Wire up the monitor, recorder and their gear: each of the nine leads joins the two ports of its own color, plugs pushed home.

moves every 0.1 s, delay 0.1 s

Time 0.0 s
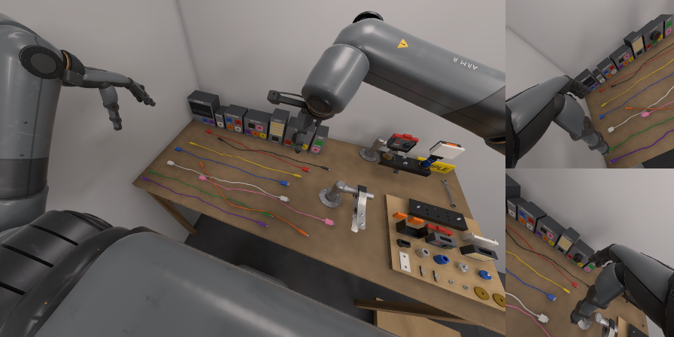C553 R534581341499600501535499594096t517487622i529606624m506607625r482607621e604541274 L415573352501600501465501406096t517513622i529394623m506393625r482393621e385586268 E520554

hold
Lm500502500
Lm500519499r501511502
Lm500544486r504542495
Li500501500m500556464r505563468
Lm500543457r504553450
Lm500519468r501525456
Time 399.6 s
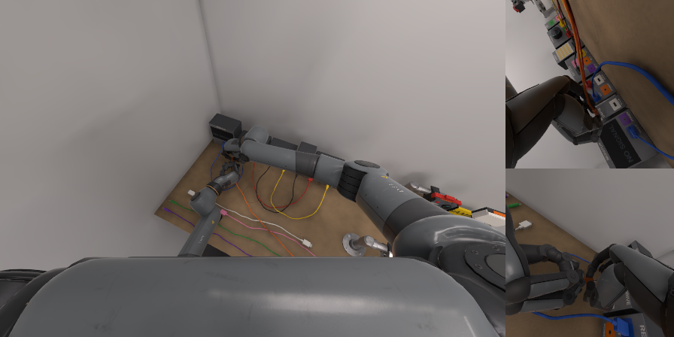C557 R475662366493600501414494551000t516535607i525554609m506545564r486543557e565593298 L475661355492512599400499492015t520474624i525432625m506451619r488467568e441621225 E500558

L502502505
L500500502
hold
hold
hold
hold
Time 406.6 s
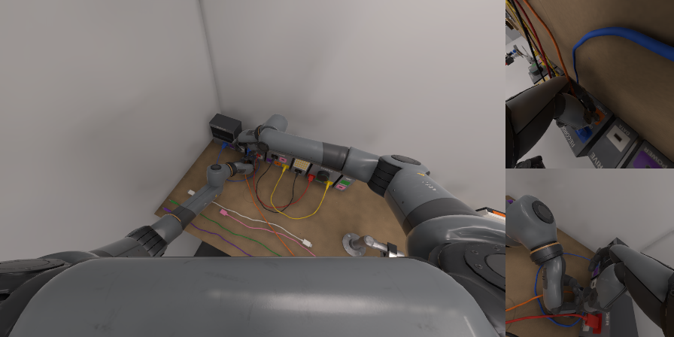C557 R491650367493600501414494551019t517522608i526571609m506544575r487540567e582586297 L496674371526521594412464532000t521463624i524447620m506452619r488467568e430617263 E500558

L500500502t499491496m500496501
L500502502t499488495m500495502
L501503503t499483493m500494503
L501503504t500479492m500493505
L502502506t501476491m500492506
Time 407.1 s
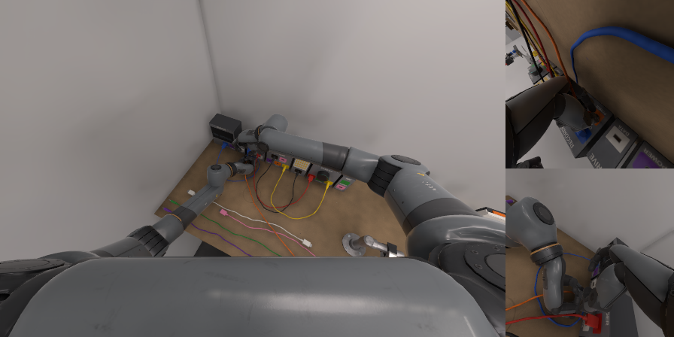C557 R491650367493600501414494551019t517522608i526571609m506544575r487540567e582586298 L497674372526521594412464532000t520464624i524448620m506452618r488467568e430617264 E500558

L502501508
L502502509
L503502511t500496500i499511495
L503502513t500494499m500498502
L504502514t500491498m500497502
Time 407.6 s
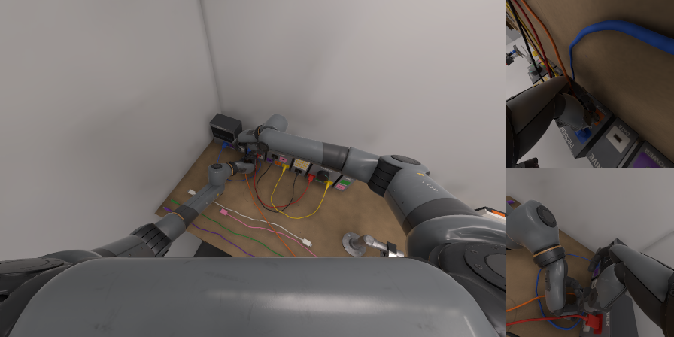C557 R491650367494600501414494551019t517522608i526571609m506544575r487540567e582586299 L498674374526520594412464532000t520465624i524448620m506448621r488467568e432617266 E500558

L502501514499499501500t500485496i499509496
Lt500480494
Lt500476491m500498502
L501498503
L501498500t500500499m500500501
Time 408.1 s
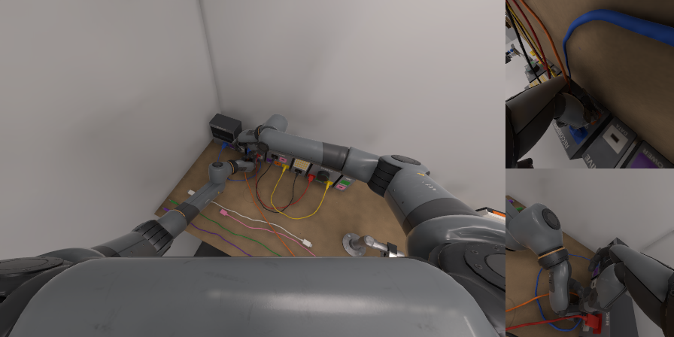C557 R491650367494600501414494551019t517522608i526571609m506544575r487540567e582586297 L498675375526521594413464532000t520460624i524450619m506443623r488467568e433616267 E500558

L501499498t500501499i499508496
L500499496t500500498m500500501
L498500495t500497498i499507496m500499501
R500500499 L497500494t501496499i500507496m500497502
Lt501495500
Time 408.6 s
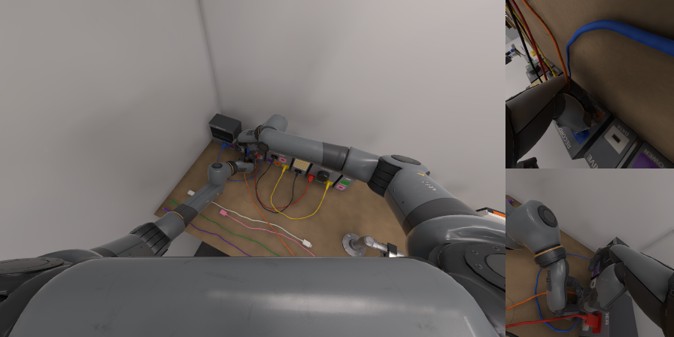C557 R491650367493600501414494551019t517522608i526571609m506544575r487540567e582586297 L497675373525521594413464532000t519465623i524455617m506442625r488467568e431617265 E500558

Lm500498501
L500500500
Lm500499500
L500500500
hold
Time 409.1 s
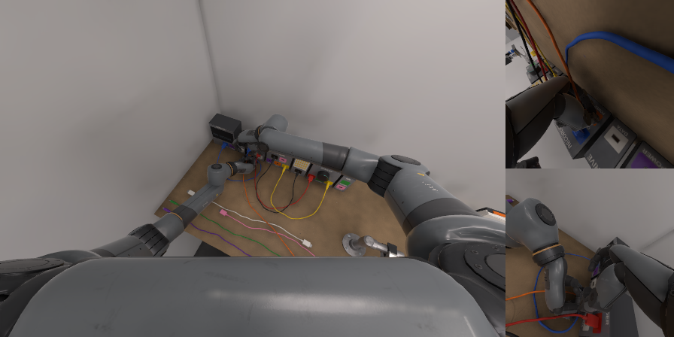C557 R491650366493600501414494551019t517522608i526571609m506544575r487540567e582586297 L497675372525521594413463532001t519465624i523455617m506439626r488467568e431617264 E500558

L500499499
R500499499500501500500 L499499497
R501499499500503500500 L497498493
R501498498500505500500 L494496487500500499500
R501497496500506500500 L491495483499500498500
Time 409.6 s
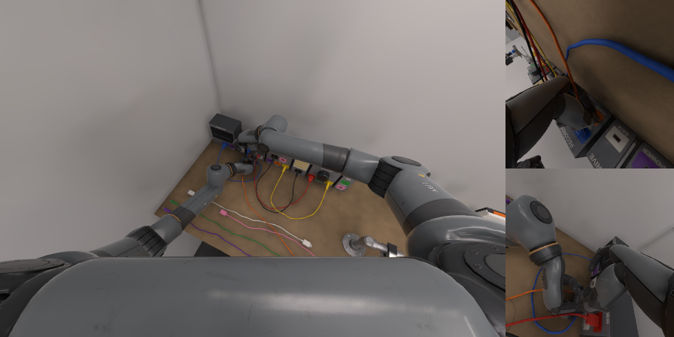C557 R491650366493600501416494554019t517522608i526571609m506544575r487540567e582587296 L496674370525521594412464532002t519465624i523455617m506439626r488467568e429617263 E500558

R501497494500508500500 L490493482499500496500
R502497493500510500500 L489492482498501493500
R502496493500512500500 L488491483497501490500
R502495493500513500500 L487490485497500489500
R502495493500513500500 L487489485496500488500
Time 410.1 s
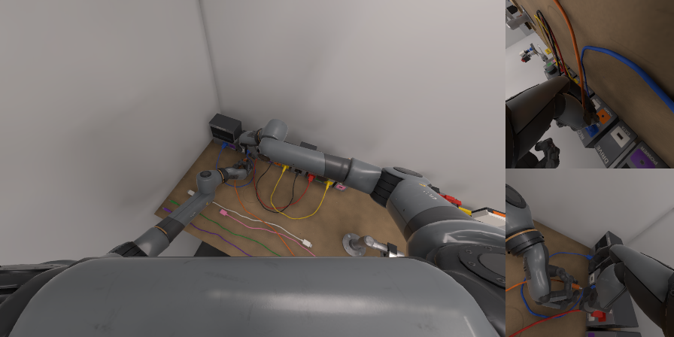C557 R492648363494600502427494568019t517522608i526571609m506544575r487540567e584591292 L490670361528522593409476533002t519465625i523455617m506439626r488467568e422618253 E500558

R502496494500512500500 L487489485496501487500
R501497494500510500500 L487489485496501486500
R501498495500507500500 L488490487496500487500
R501498497500505500500 L491492490497500490500
R500498498500504500500 L493494493498501493500
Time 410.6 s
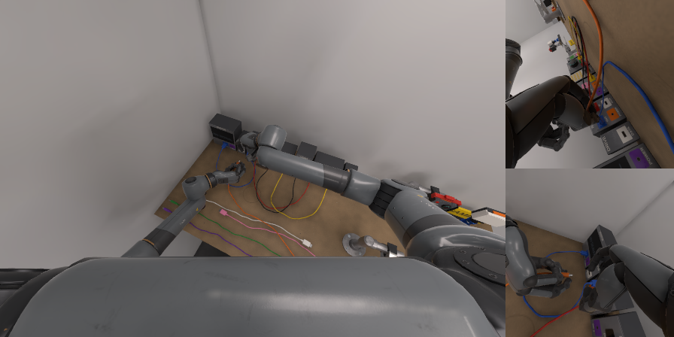C557 R493646360494600503442494581019t517522608i526571609m506544575r487540567e585596287 L483664353534522591406501535002t519465625i523455617m506439626r488467568e418618244 E500558

L496497496499501496500
L498499498499500498500
hold
hold
L500502500
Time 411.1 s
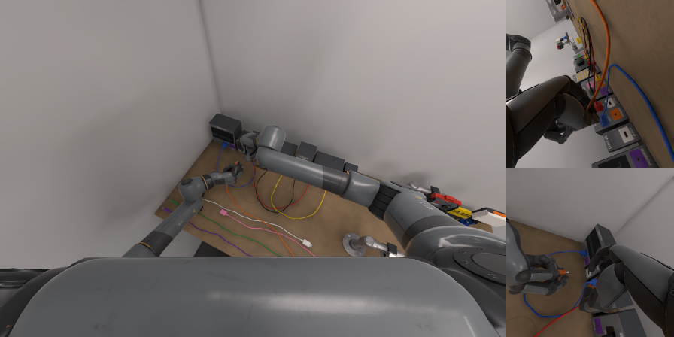C557 R493646360494600503444494582019t517522608i526571609m506544575r487540567e584597286 L481662352536522591407507535002t519465625i523455617m506439626r488467568e417617242 E500558

L500504500499500501500
L499507501497500502500
L498511501495500502500
L499513501494500502500
L499513501495500502500
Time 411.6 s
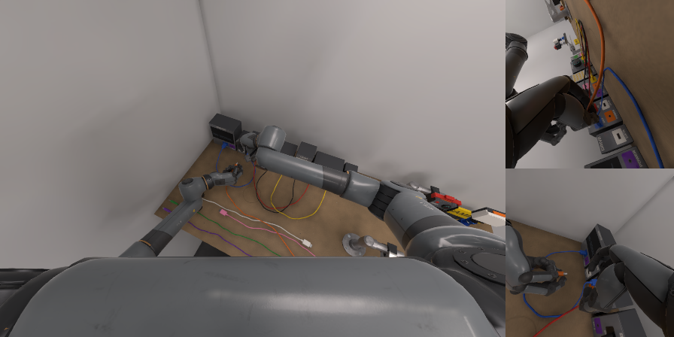C557 R493646360494600503444494582019t517522608i526571609m506544575r487540567e584597286 L481667352535528589407507535002t519465625i523455617m506439626r488467568e416617244 E500558

L499511501496500502500
L499509500496500502500
L500505500
L500502500499500501500
L500501500
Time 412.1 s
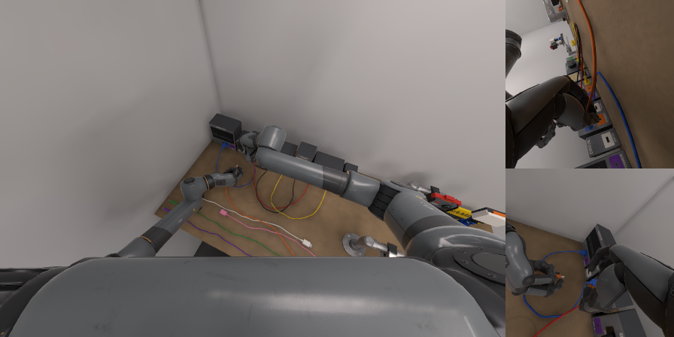C557 R493646360494600503444494582019t517522608i526571609m506544575r487540567e584597286 L480672352535535587406506535002t519465625i523455617m506439626r488467568e415616247 E500558

hold
hold
hold
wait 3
L499499500
hold
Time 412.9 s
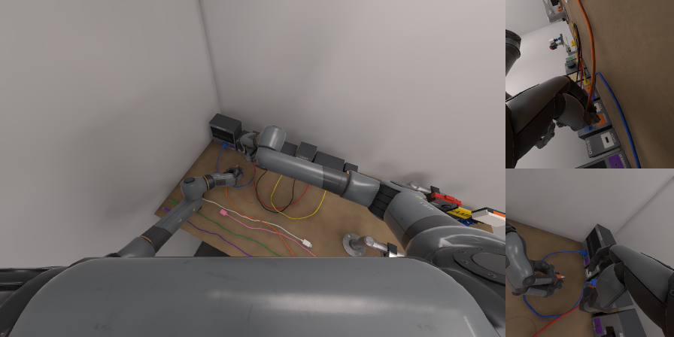C557 R493646360494600503444494582019t517522608i526571609m506544575r487540567e584597286 L480672352535535587406506535002t519465625i523455617m506439626r488467568e415616247 E500558

hold
hold
Li500497503
hold
Li500497503
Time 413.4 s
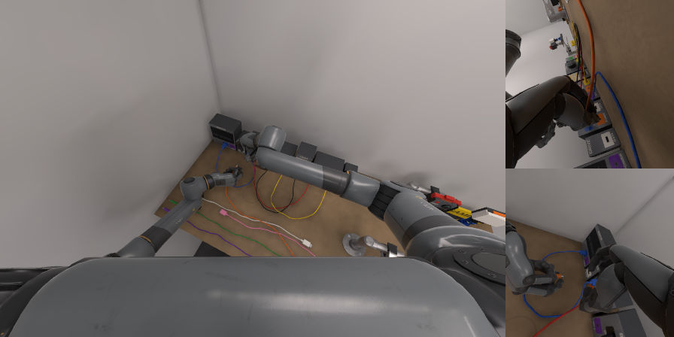C557 R493646360494600503444494582019t517522608i526571609m506544575r487540567e584597286 L480672352535535587406506535002t519464624i524453619m506439626r488467568e415616247 E500558

Li500497503
Li500497503
Li500497502
Li500498501
hold
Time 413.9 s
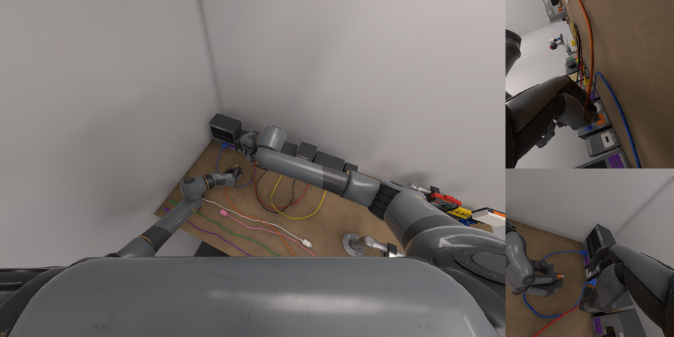C557 R493646360494600503444494582019t517522608i526571609m506544575r487540567e584597286 L480672352535535587406506535002t520462624i524448623m506439626r488467568e415616247 E500558

hold
Lt500502500i500496501
hold
hold
hold
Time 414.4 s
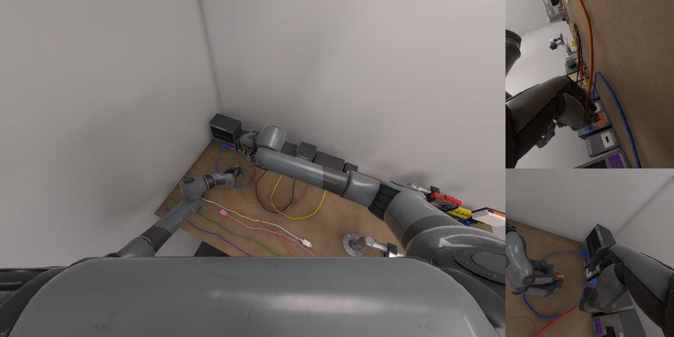C557 R493646360494600503444494582019t517522608i526571609m506544575r487540567e584597286 L480672352535535587406506535005t520463624i524444624m506439626r488467568e415616247 E500558

hold
hold
hold
hold
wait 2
Li500502500m500493499
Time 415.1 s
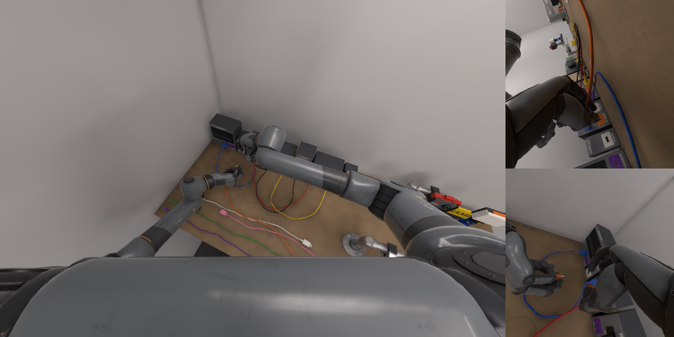C557 R493646360494600503444494582019t517522608i526571609m506544575r487540567e584597286 L480672352535535587406506535006t520464624i524443624m506439626r488467568e415616247 E500558

hold
Lm500494499
Lm500498499
hold
hold
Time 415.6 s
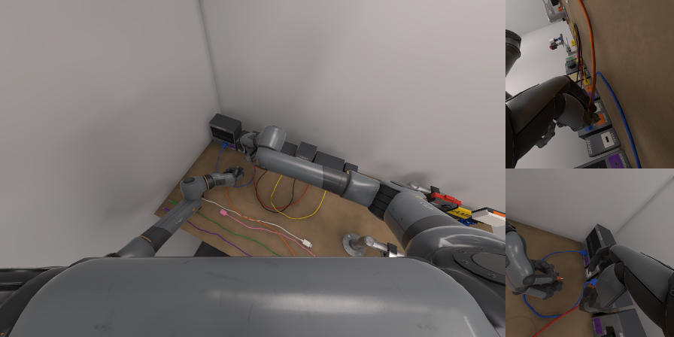C557 R493646360494600503444494582019t517522608i526571609m506544575r487540567e584597286 L480672352535535587406506535008t520464624i524445624m506432624r488467568e415616247 E500558

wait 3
Lm500511499
Lm500512497
Lm500512497
Lt500499500m500513495
Lm500512495
Lt500497499m500513494
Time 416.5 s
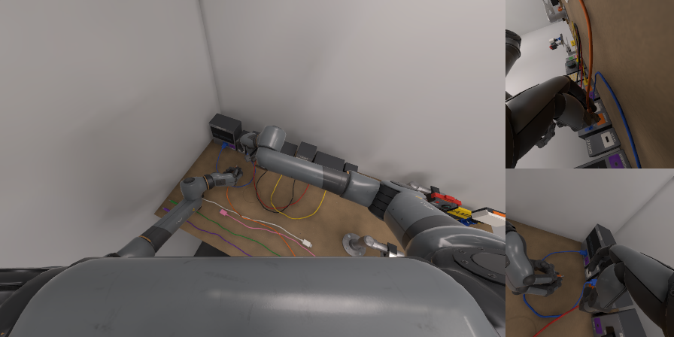C557 R493646360494600503444494582019t517522608i526571609m506544575r487540567e584597286 L480672352535535587406506535003t520465624i524445624m506445622r488467568e415616247 E500558

Lt499494498m500513492
Lt498491497m500513491
Lt496488497m500511492
hold
hold
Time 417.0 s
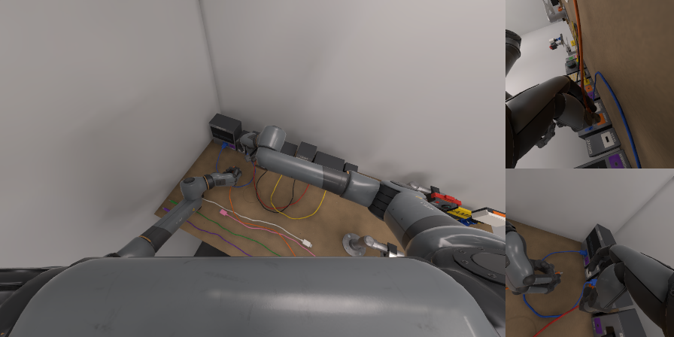C557 R493646360494600503444494582019t517522608i526571609m506544575r487540567e584597286 L480672352535535587406506535000t522466624i524445624m506453618r488467568e415616247 E500558

Lt497497499m500498501
Lt496496498m500497502
Lt494494498m500496502
Lt493492497m500499501
Lt495491497m500504498
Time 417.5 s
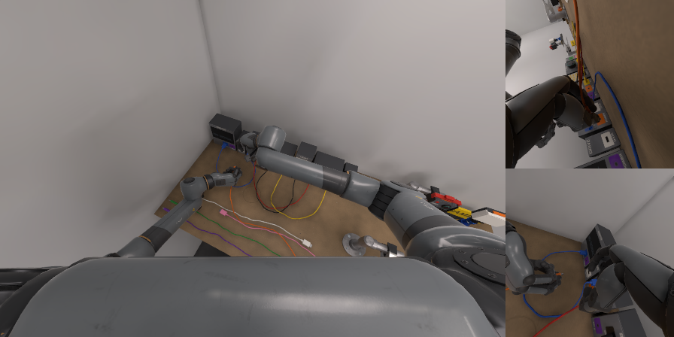C557 R493646360494600503444494582019t517522608i526571609m506544575r487540567e584597286 L480672352535535587406506535002t519465624i524445624m506447621r488467568e415616247 E500558

Lt498491497m500510495
hold
hold
hold
L500502500498499501500t507498500
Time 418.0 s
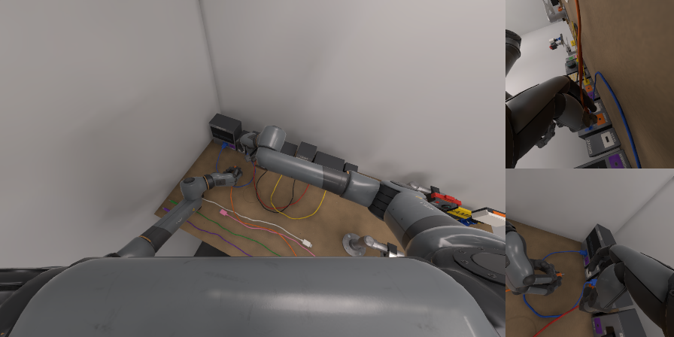C557 R493646360494600503444494582019t517522608i526571609m506544575r487540567e584597286 L480672352535535587406506535002t516464624i524445624m506446622r488467568e415616247 E500558

L500504500495499502500t511497500m500513492
L501507500492500503500t512496500m500514491
L501510501489500505500t507495500m500511492
L500510502488500505500t499496500m500503498
L500508501490500504500t489498499m500495504
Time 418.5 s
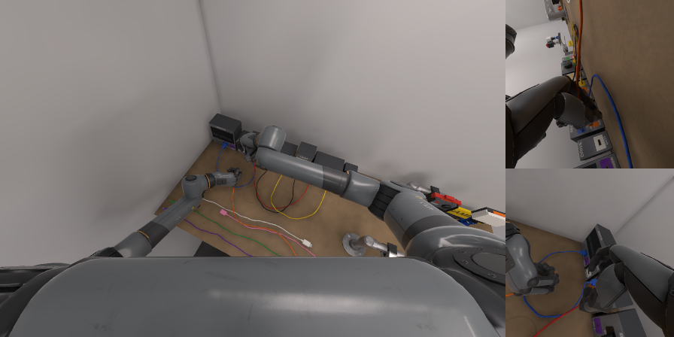C557 R493646360494600503444494582019t517522608i526571609m506544575r487540567e584597286 L480675352532547583406505534000t529462624i524445624m506459614r488467568e411614251 E500558

L500505500494500503500
L500502500
L500500500499500500500
Lt498504500m500496502
Lt498506501m500497502
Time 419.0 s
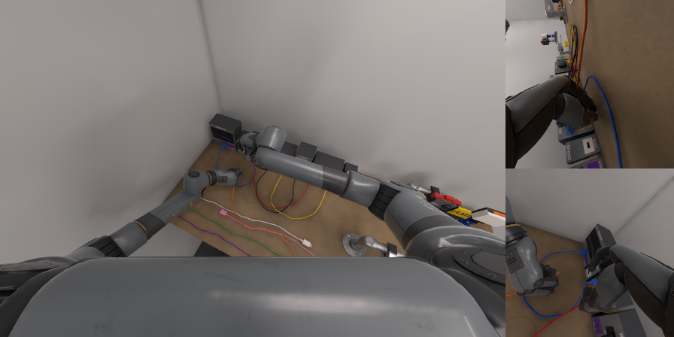C557 R493646360494600503444494582019t517522608i526571609m506544575r487540567e584597286 L480678352530556577406504533000t518461623i524445624m506454618r488467568e409611256 E500558

Lt499504500m500498501
Lt500501500
Lt500498500
hold
hold
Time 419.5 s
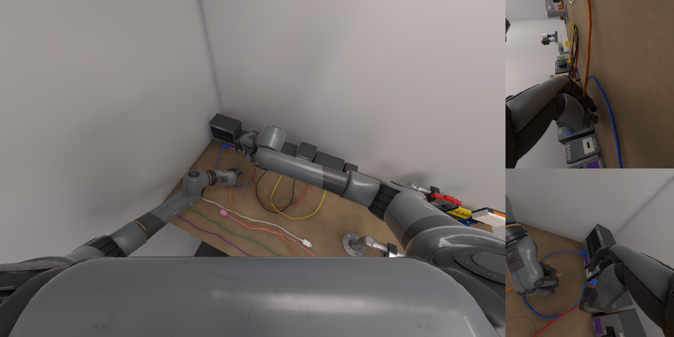C557 R493646360494600503444494582019t517522608i526571609m506544575r487540567e584597286 L480678352530557577406504533000t517465624i524445624m506451619r488467568e409611256 E500558

hold
L499501500
L499501500500501501500
hold
hold
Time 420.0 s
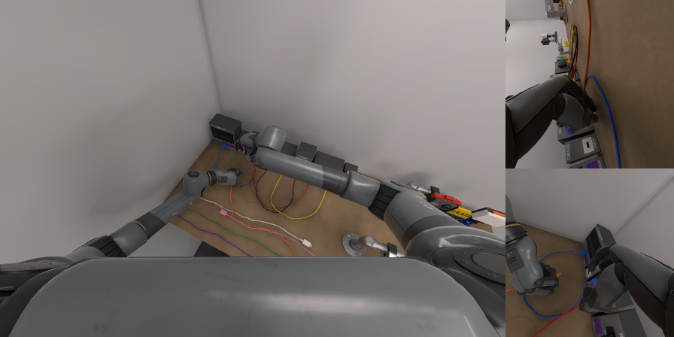C557 R493646360494600503444494582019t517522608i526571609m506544575r487540567e584597286 L480679352530557577406504534000t517463624i524445624m506451620r488467568e409611256 E500558

Li500499501
Lt498515499i501492500m500489504
Lm500489503
Lm500489502
Lt499505500i501492500m500489501
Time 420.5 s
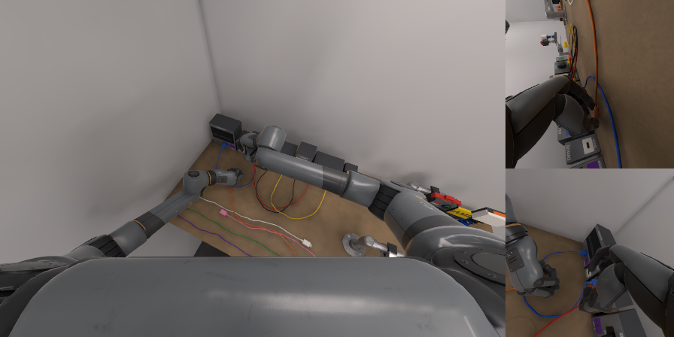C557 R493646360494600503444494582019t517522608i526571609m506544575r487540567e584597286 L480679352530557577406503534018t515475623i525440624m506442622r488467568e408611257 E500558

Li501493499m500489502
L500500500i501493499m500488502
Li501492499m500492501
Li501489500
Li501486501m500498500
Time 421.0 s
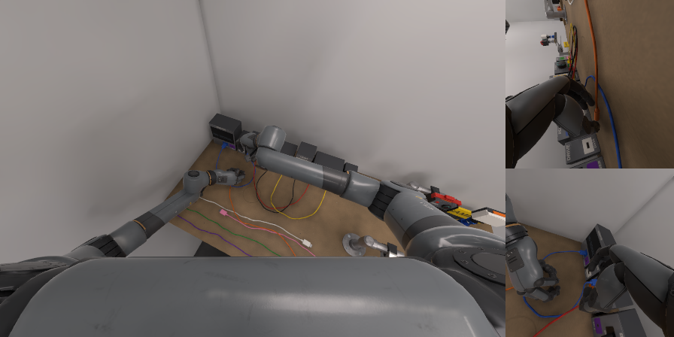C557 R493646360494600503444494582019t517522608i526571609m506544575r487540567e584597286 L480679352530557577406503534033t515478623i526430623m506427624r488467568e408611257 E500558

Li502484501
Li501486501
Li501491501
Li500499501
Li499508501
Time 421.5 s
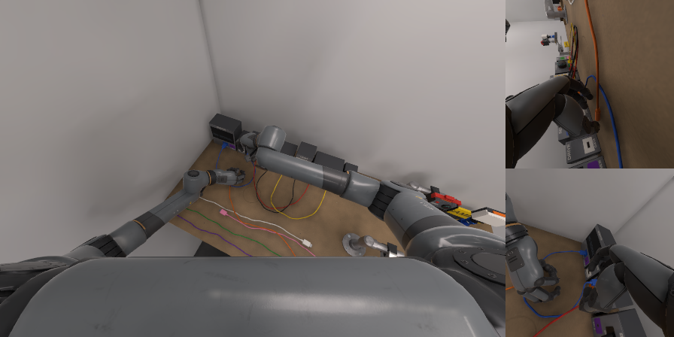C557 R493646360494600503444494582019t517522608i526571609m506544575r487540567e584597286 L480678352530557577406504534042t515478623i527413624m506426624r488467568e408611257 E500558

hold
hold
hold
hold
L498495498
L495488495
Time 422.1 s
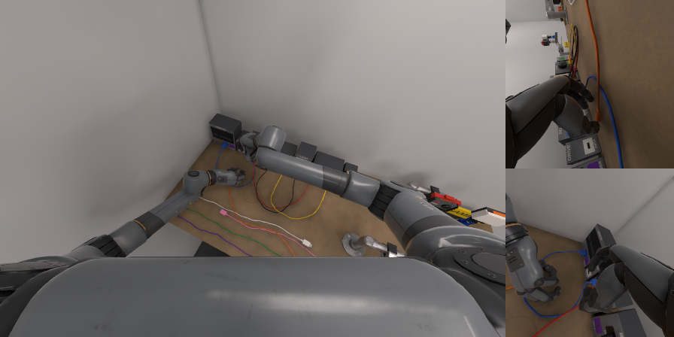C557 R493646360494600503444494582019t517522608i526571609m506544575r487540567e584597286 L480678352530557577406504534039t515478623i527419625m506426624r488467568e408611257 E500558

L487481487
L477477478
L467478472
L463482471
L467486475
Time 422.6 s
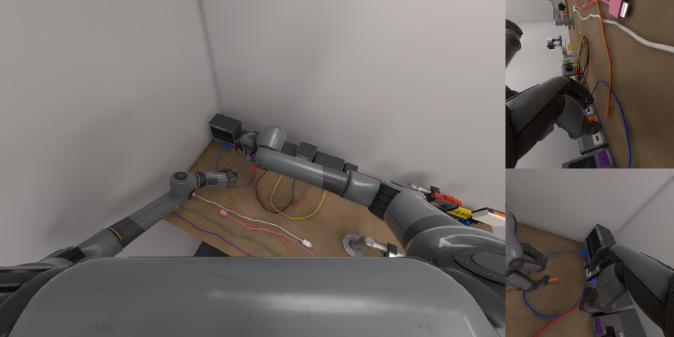C557 R493646360494600503444494582019t517522608i526571609m506544575r487540567e584597286 L470669343529557577406503534038t515478623i526421625m506426624r488467568e396604247 E500558

L475489481
L486494489
L494498496
L497500499
L499500500
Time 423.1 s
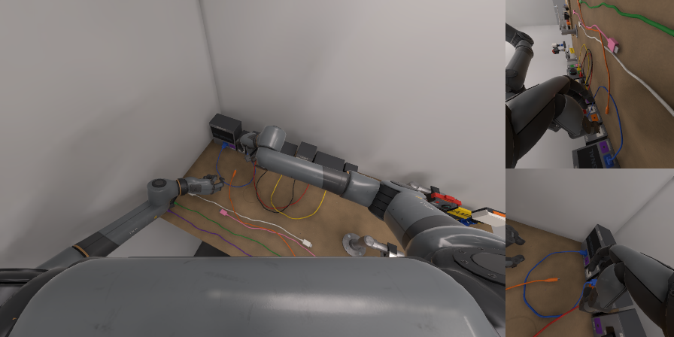C557 R493646360494600503444494582019t517522608i526571609m506544575r487540567e584597286 L458664335530557577406503534038t515478623i526421625m506426624r488467568e389598237 E500558

hold
hold
R495506500500499500500t500504500i500495500
R489514500500497500500
R481526500500494500500
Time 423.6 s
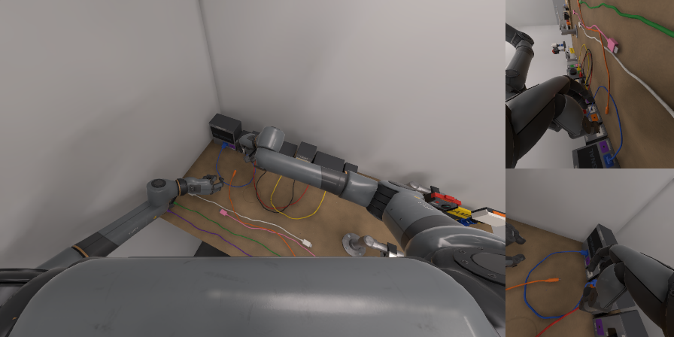C557 R491648360494600503443494582016t517524608i526568609m506544575r487540567e583598286 L458664335529557577406503534038t515478623i526421625m506426624r488467568e389598237 E500558

R473537499500492500500t499500500i500499500
R472543499500492500500t500501499i500497499m500500499r500500499
R475544499501493500500t500499500i500499500m500499500r500501500
R484540499501495500500t500501500i500498500m500499500r500501500
R492534500i500501501m500500501r500500501
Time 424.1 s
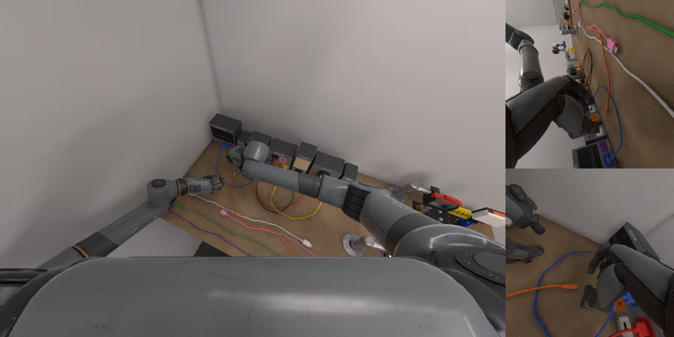C557 R479669359494600502432494573012t517526607i526565608m506544574r487541566e570602288 L458664335529557577406503534038t515478623i526421625m506426624r488467568e389598237 E500558

R497522500
R499510499t500501500
hold
R501500500
hold
